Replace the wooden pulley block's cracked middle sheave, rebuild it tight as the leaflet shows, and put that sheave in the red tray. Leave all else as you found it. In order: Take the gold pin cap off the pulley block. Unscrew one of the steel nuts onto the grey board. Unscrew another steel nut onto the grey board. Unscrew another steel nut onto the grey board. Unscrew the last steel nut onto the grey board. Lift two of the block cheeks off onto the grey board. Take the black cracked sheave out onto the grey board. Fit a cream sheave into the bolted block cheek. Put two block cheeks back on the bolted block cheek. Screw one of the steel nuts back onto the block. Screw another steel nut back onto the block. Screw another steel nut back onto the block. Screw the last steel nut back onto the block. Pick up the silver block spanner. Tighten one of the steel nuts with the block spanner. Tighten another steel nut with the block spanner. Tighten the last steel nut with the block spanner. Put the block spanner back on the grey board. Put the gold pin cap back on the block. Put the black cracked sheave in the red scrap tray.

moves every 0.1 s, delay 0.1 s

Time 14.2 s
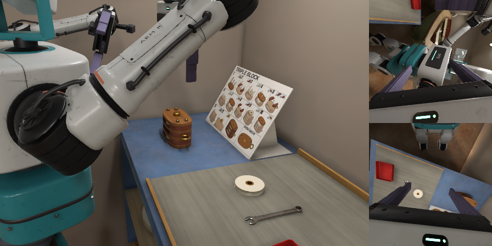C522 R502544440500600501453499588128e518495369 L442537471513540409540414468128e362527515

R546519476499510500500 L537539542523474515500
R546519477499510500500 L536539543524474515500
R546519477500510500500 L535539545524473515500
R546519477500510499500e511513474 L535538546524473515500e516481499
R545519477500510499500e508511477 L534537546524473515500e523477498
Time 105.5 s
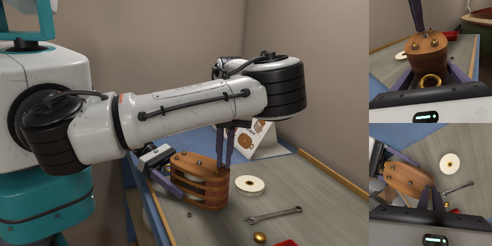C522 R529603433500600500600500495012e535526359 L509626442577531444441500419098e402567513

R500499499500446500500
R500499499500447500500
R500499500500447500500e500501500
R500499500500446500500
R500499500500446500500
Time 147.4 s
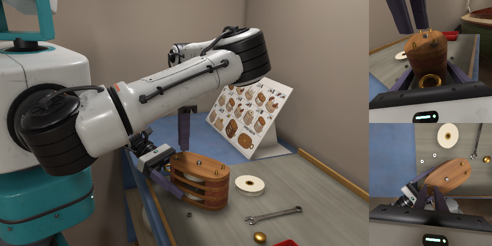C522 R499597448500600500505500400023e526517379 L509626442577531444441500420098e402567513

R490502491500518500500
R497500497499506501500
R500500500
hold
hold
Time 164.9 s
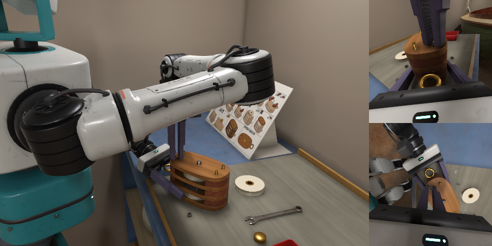C522 R496603446500600500587500549012e529528379 L509626442576531443441500420098e402567513

R500500500500443501500
R500500501500442501500e500503501
R500500500500442500500
R500500500500443500500
R500500500500443500500
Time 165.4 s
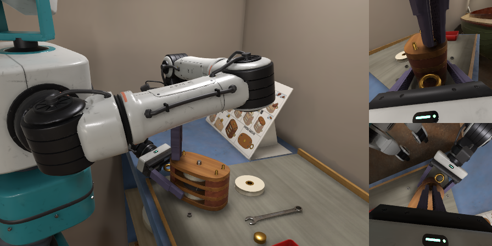C522 R496603446500600500497500600012e530530378 L509626442577531444441500419098e402567513

R500500500500443500500
R500500500500443500500
R500500500500442500500e500500500
R500500500500442500500
R500500500500447500500
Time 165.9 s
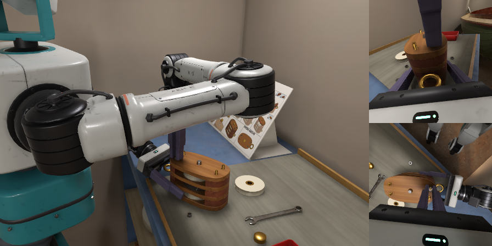C522 R496603446500600500410500543012e530532378 L509626442577531444441500419098e402567513

R500500500500467500500
R500500500500488500500
hold
hold
R500500500500500500515
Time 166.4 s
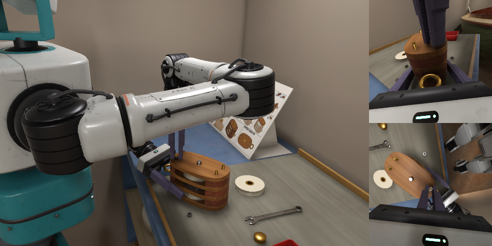C522 R496603446500600500400500504012e530533378 L509626442577531444441500419098e402567513

R500500500500500500510
hold
hold
hold
hold
R500500500500504500500
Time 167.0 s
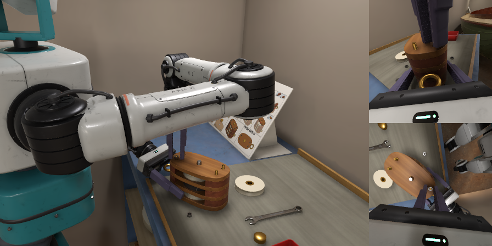C522 R496603446500600500400500504022e530533378 L509626442577531444441500419098e402567513

R500500500500524500500
R500500500500546500500
R500500500500556500500
R500500500500557500500
R500500500500557500500e499493500
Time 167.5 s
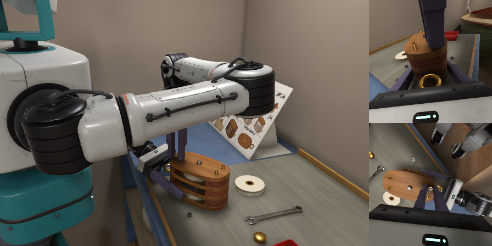C522 R496603446500600500425500567022e530532378 L509626442577531444441500419098e402567513

R500500500500558500500
R500500500500558500500
R500500500500557500500
R500500500500557500500
R500500500500558500500
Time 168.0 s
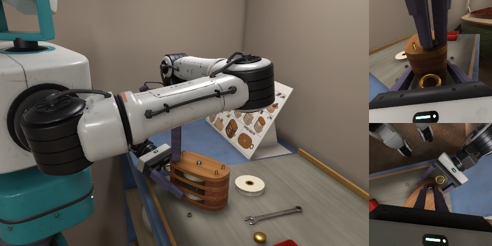C522 R496603446501600500524500597022e529529379 L509626442577531444441500420098e402567513

R500500500500558500500e499494500
R500500500500557500500
R500500500501557500500
R500500500501557500500e499493499
R501500500500557500500
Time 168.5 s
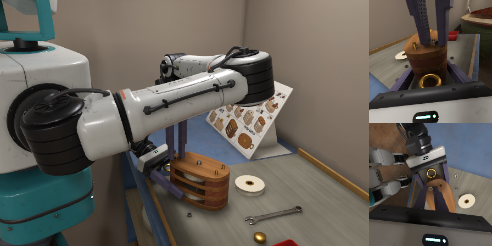C522 R496603446500600500597500523022e529526379 L509626442577531444441500420098e402567513

R500500501500558500500
R500500500500558500500
R500500499500557500500e498491500
R500500500500557500500
R500500501500557500500
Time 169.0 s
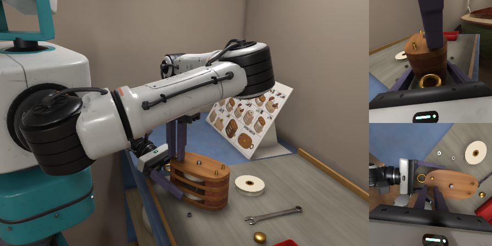C522 R496603446500600500565500424022e528522379 L509626442577531444441500419098e402567513

R500500500500558500500
R501499500500558500500
R500500500500557500500e496489500
R500500500500553500500
R500500500500533500500
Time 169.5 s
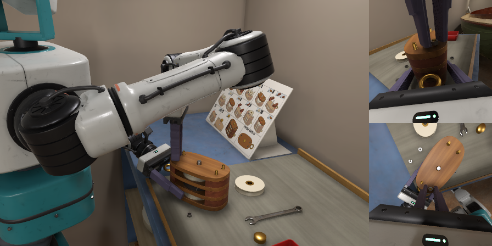C522 R496603446500600500464500407022e526518379 L509626442577531444441500419098e402567513

R500500500500512500500
hold
hold
R500500500500499500478
hold
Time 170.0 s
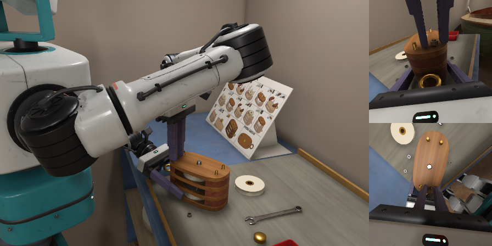C522 R496603446500600500446500416022e526517379 L509626442577531444441500419098e402567513

hold
hold
hold
hold
R500500500500496500500
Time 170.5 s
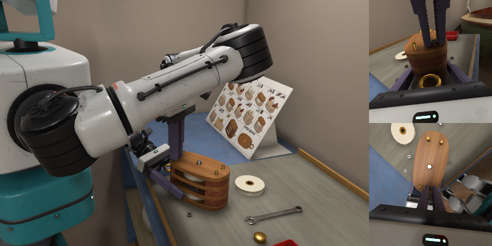C522 R496603446500600500446500416012e526517379 L509626442577531444441500419098e402567513

R500500500500476500500
R500500500500454500500
R500500500500445500500
R501500500500443500500
R501500500500443500500
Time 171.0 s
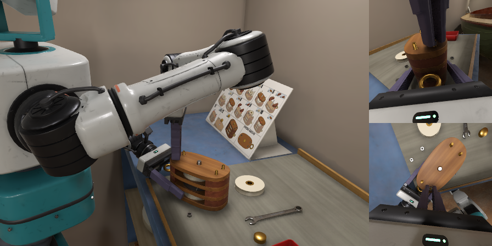C522 R496603446500600500523500403012e527521379 L509626442577531444441500420098e402567513

R500500501500443500500
R500500501500442500500e502505499
R500500501500442500500
R500500501500443500500
R500500501500443501500
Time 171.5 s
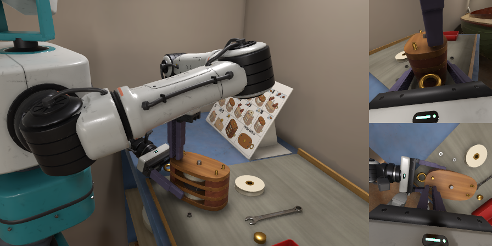C522 R496603446500600499594499465012e528525379 L509626442576531444441500420098e402567513

R500500501500443501500
R500500501501443500500e501505500
R500500501501442500500
R500500501500442501500
R499500501500443501500
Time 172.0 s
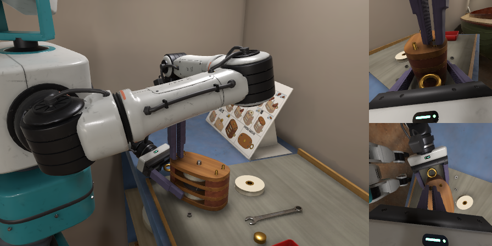C522 R496603446500600500575500567012e529528379 L509626442576531443441500420098e402567513

R499500501500443500500
R499500500500442500500e500503501
R499500500500442500500
R499500500500443500500
R499500500500443501500
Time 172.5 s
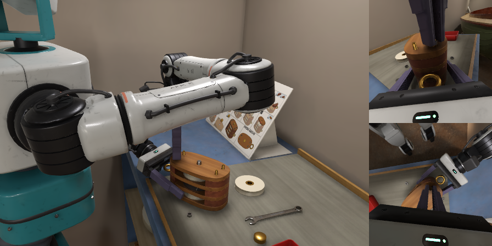C522 R496603446501600500476500597012e530531379 L509626442577531444441500420098e402567513

R499500500500442500500
R499500500500442500500e500500500
R500500500499443500500
R500500500499447500500
R500500500500466500500
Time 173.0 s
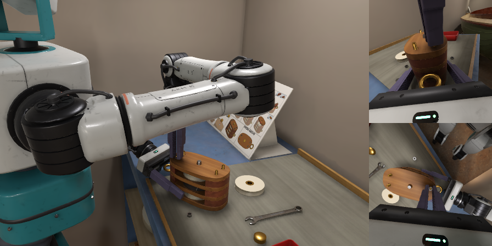C522 R496603446500600500403500524012e530533379 L509626442577531444441500419098e402567513

hold
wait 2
R500500500500500500515
R500500500500500500510
hold
hold
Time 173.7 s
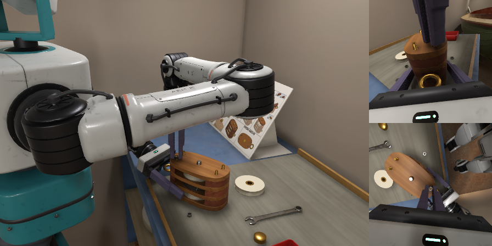C522 R496603446500600500400500504016e530533379 L509626442577531444441500419098e402567513

hold
hold
hold
hold
R500500500500513500500
R500500500500536500500
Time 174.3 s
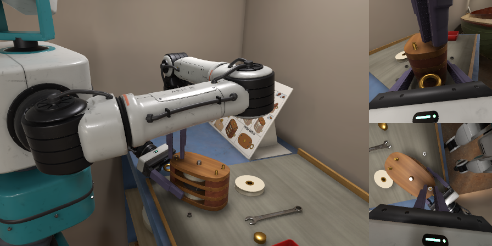C522 R496603446500600500402500520022e530533379 L509626442577531444441500419098e402567513

R500500500500552500500
R500500500500557500500
R500500500500557500500e499493500
R500500500500557500500
R500500500500558500500
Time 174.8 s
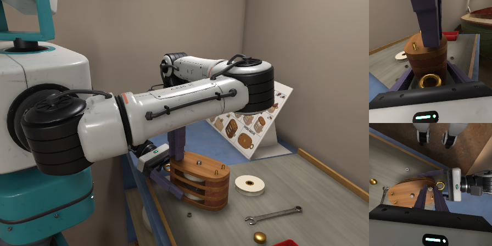C522 R496603446500600500460500592022e529530379 L509626442577531444441500420098e402567513

R500500500500558500500
R501500500500557500500
R501500500501557500500
R500500500501558500500
R500500500500558500500e499493500
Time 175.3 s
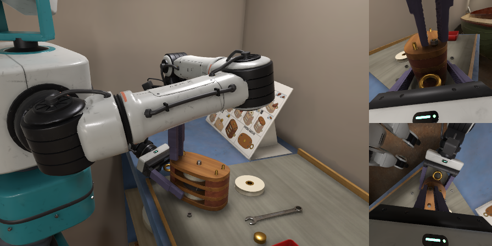C522 R496603446500600500572500570022e529529379 L509626442577531444441500419098e402567513

R500500500500557500500
R500500500500557500500
R500501500500557500500
R500500500500557500500e498492500
R500500500500558500500
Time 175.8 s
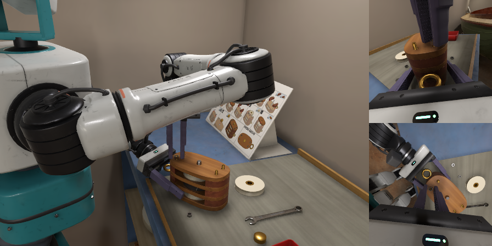C522 R496603446500600499598500480022e528525379 L509626442577531444441500420098e402567513

R500500500501558500500
R501500500500557500500
R500499500500557500500
R499500500500557500500
R500501500500557500500e497489500
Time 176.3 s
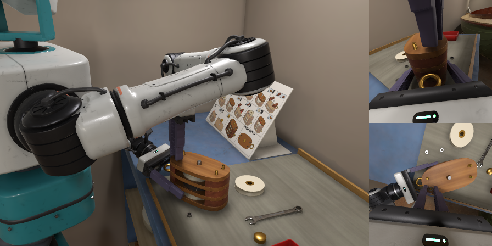C522 R496603446500600500527500404022e528522379 L509626442577531444441500419098e402567513

R501500500500558500500
R500500500500558500500
R500500500500544500500
R500500500500521500500
hold
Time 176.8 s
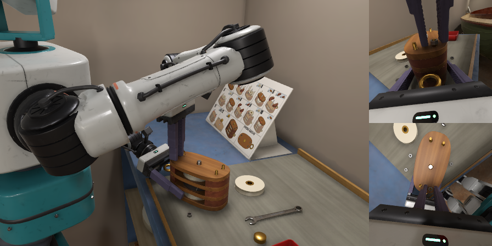C522 R496603446500600500446500416022e526517379 L509626442577531444441500420098e402567513

hold
R500500500499499500478
hold
R500500500500500500500
hold
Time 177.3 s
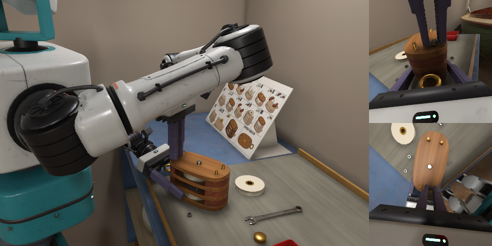C522 R496603446500600500446500416012e526517379 L509626442577531444441500420098e402567513

R500500500500496500500
R500500500500476500500
R500500500500455500500
R500500500500446500500
R500500500500444500500
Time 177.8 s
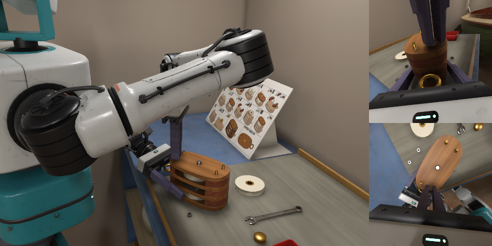C522 R496603446500600500500500400012e527520379 L509626442577531444441500420098e402567513

R500500500500444500500
R500500501500444500500e502505499
R500500501500444501500
R500500501500443500500
R500500501500443500500
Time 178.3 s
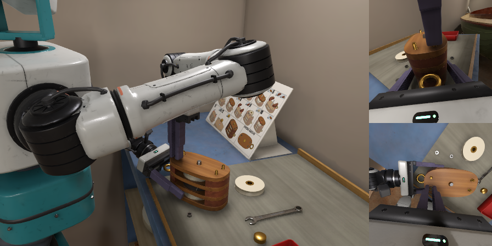C522 R496603446500600500588500452012e528524379 L509626442577531444441500420098e402567513

R500500501500444500500
R500500501500444501500
R500500501500444501500
R500500501500444500500e501503499
R500500501501443500500
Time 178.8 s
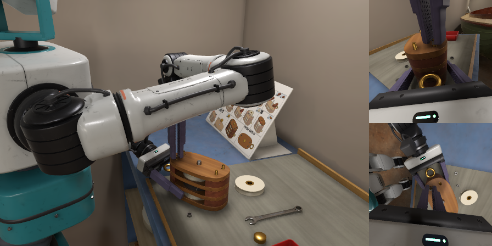C522 R496603446500600500584500553012e529528379 L509626442576531444441500420098e402567513

R500500501500443501500
R499500501500444500500
R499500500500444500500
R499500500500444501500
R499500500500443501500e500501500
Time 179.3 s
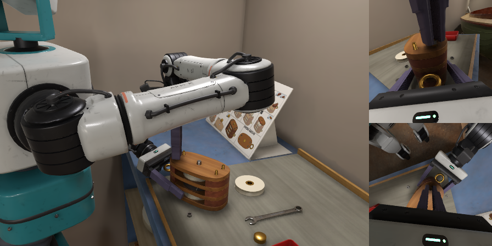C522 R496603446500600500494500600012e530531379 L509626442577531444441500420098e402567513

R499500500500443500500
R499500500500444500500
R499500500500444500500
R500499500500443500500
R500498500500447500500
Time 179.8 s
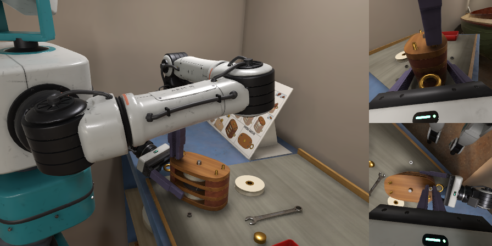C522 R496602446500600500405500532012e530532378 L509626442577531444441500419098e402567513

R500497500500468500500
R500497500499489500500
hold
R500499500500500500500
hold
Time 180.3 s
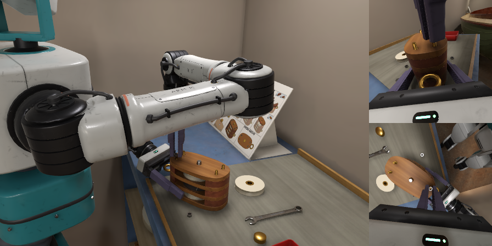C522 R496601446500600500401500514012e530533379 L509626442577531444441500419098e402567513

hold
R501494500500503500500
R504489502500508500500
R515490509500522500500
R526494516500536500500
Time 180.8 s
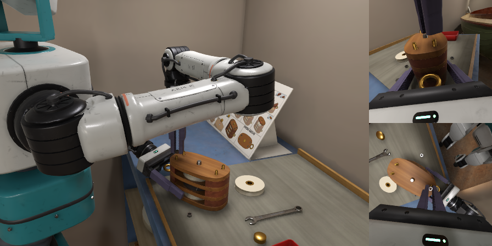C522 R499598448500600500405500530012e529531379 L509626442577531444441500419098e402567513

R532497520500544500500
R534499522500546499500e495496509
R535500522500547499500e494497511
R535500523501547499500e493498512
R535503522501547499500
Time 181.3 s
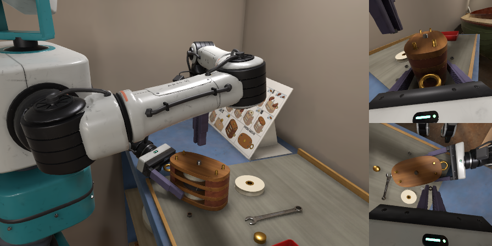C522 R519597460500600499470500595012e526530385 L509626442577531444441500419098e402567513

R534506521501547499500
R529516518501547499500
R523527514500547499500
R513536509500547499500
R505540504501547499500
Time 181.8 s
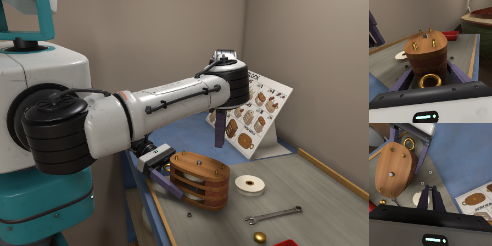C522 R531608468500600499549501587012e521536394 L509626442577531444441500419098e402567513

R502542501501547499500
R501541500501546500500
R500536501500540500500
R499529501500531500500
R499520500501517499500
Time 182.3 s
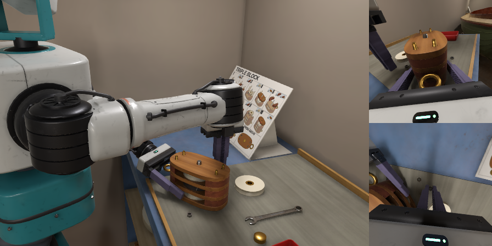C522 R531628468500600499596501528012e520546396 L509626442577531444441500420098e402567513

R500511500
R501504500500501500500
hold
hold
R500500500500499500514
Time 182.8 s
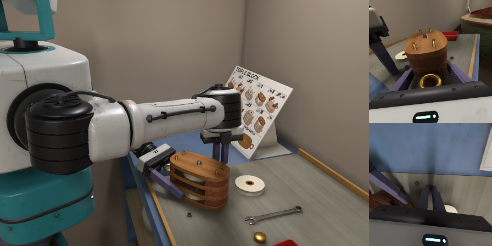C522 R531631468500600500597500522012e520548396 L509626442577531444441500420098e402567513

R500500500500500500511
R500500500500500500500
hold
R500498500
R500487500
